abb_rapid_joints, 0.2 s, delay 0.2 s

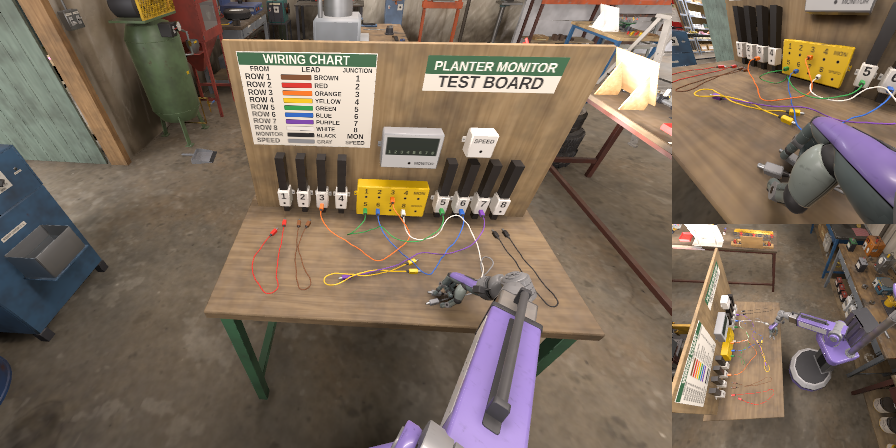R joints 48 74 58 48 -75 -51, 504 -265 893, -2 53 -85, 100 1 -2, 14, tips 15 24 122, 15 71 123, 6 36 87, -9 32 79, -18 32 70. Torso joints 705. Base. Camera 37 154 1692, 73 -14 -67, -19 -98 0
MoveAbsJ [47.9,74.1,58.2,48.1,-74.8,-50.6], vmax, fine, tool0;
g_MoveTo 14.1;
Set_thumb [15.3,24.3,121.7];
Set_index [15.0,70.9,123.1];
Set_middle [6.2,36.0,86.6];
Set_ring [-9.0,31.5,78.9];
Set_little [-18.0,32.3,70.2];
Set_torso [705.4];
Set_base [0.0,0.0,0.0];

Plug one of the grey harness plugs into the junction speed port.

MoveAbsJ [47.3,72.0,58.7,48.7,-72.8,-51.7], vmax, fine, tool0;
g_MoveTo 7.1;
Set_thumb [15.3,28.3,121.7];
Set_index [16.0,63.8,122.1];
Set_middle [6.7,35.8,86.8];
Set_ring [-9.1,31.4,78.2];
Set_little [-17.7,32.6,70.9];
Set_base [-0.1,0.0,0.0];
